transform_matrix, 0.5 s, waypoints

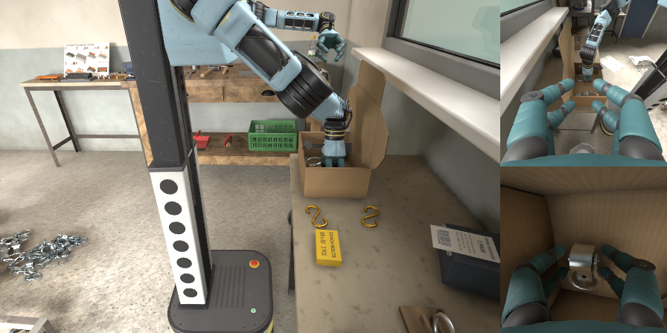R 405 -58 827, -1 -22 -98, 5 97 -22, 49, tips 19 -33 131, 19 33 131, -19 33 131, -19 -33 131. L 448 299 1154, -5 -90 -42, -100 5 0, 25, tips 18 21 132, 19 -21 131, -19 -20 131, -19 21 131. Base. Camera 186 -855 1327, -4 87 -49, 100 3 -4
right matrix: -0.999 0.050 -0.015 0.405 0.052 0.974 -0.220 -0.058 0.003 -0.220 -0.975 0.827; gripper: 0.049; thumb: 0.019 -0.033 0.131; index: 0.019 0.033 0.131; middle: -0.019 0.033 0.131; ring: -0.019 -0.033 0.131
left matrix: -0.023 -0.999 -0.046 0.448 -0.424 0.051 -0.904 0.299 0.905 -0.002 -0.425 1.154; gripper: 0.025; thumb: 0.018 0.021 0.132; index: 0.019 -0.021 0.131; middle: -0.019 -0.020 0.131; ring: -0.019 0.021 0.131
base: 0.000 0.000 0.000

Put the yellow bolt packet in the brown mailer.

right matrix: -0.999 0.050 -0.015 0.405 0.052 0.974 -0.220 -0.059 0.003 -0.220 -0.975 0.920; gripper: 0.058; thumb: 0.019 -0.039 0.131; index: 0.019 0.039 0.131; middle: -0.019 0.039 0.131; ring: -0.019 -0.039 0.131
left matrix: -0.023 -0.999 -0.046 0.448 -0.425 0.051 -0.904 0.299 0.905 -0.002 -0.425 1.154; index: 0.019 -0.021 0.132; middle: -0.019 -0.021 0.131
